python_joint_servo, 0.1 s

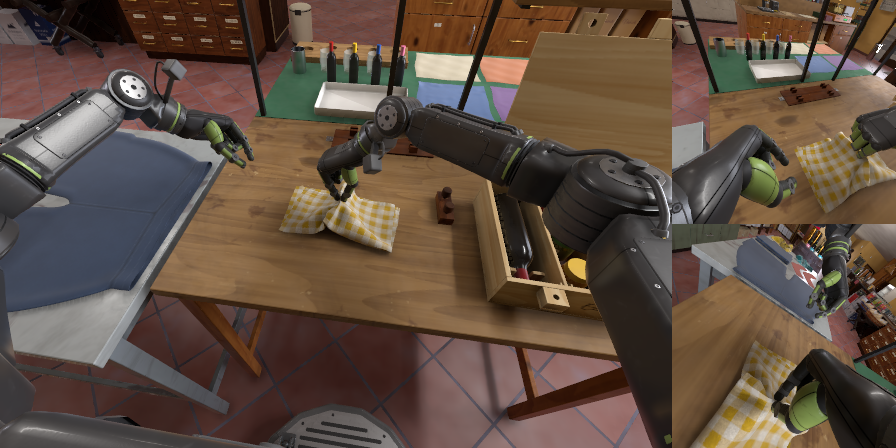R joints 86 9 -93 60 109 -54 -36, 556 77 74, -1 0 -100, 18 98 0, 0, tips 15 30 124, 18 43 123, 6 45 62, -10 43 56, -22 42 51. L joints 74 55 -69 69 112 -63 15, 580 279 133, -25 -63 -73, -97 14 21, 8, tips 15 -30 124, 15 -63 125, 6 -43 74, -10 -40 66, -21 -39 59. Torso joints 365. Base. Head 8 50. Camera 100 13 529, 63 9 -77, 14 -99 0
right.servo_j([1.495, 0.150, -1.617, 1.050, 1.902, -0.934, -0.623])
right.gripper.move(0.000)
right.move_thumb(0.015, 0.030, 0.124)
right.move_index(0.018, 0.043, 0.123)
right.move_middle(0.006, 0.045, 0.062)
right.move_ring(-0.010, 0.043, 0.056)
right.move_little(-0.022, 0.042, 0.051)
left.servo_j([1.290, 0.953, -1.199, 1.196, 1.957, -1.106, 0.256])
left.gripper.move(0.008)
left.move_thumb(0.015, -0.030, 0.124)
left.move_index(0.015, -0.063, 0.125)
left.move_middle(0.006, -0.043, 0.074)
left.move_ring(-0.010, -0.040, 0.066)
left.move_little(-0.021, -0.039, 0.059)
torso.move(0.365)
base.move(0.000, 0.000, 0.000)
head.move(0.141, 0.873)

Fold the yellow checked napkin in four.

right.servo_j([1.533, 0.149, -1.638, 1.054, 1.939, -0.938, -0.618])
right.move_thumb(0.017, 0.048, 0.118)
right.move_index(0.022, 0.028, 0.115)
right.move_little(-0.021, 0.041, 0.051)
left.move_thumb(0.016, -0.030, 0.124)
left.move_middle(0.006, -0.044, 0.073)
left.move_ring(-0.010, -0.041, 0.066)
left.move_little(-0.021, -0.040, 0.059)
head.move(0.142, 0.873)
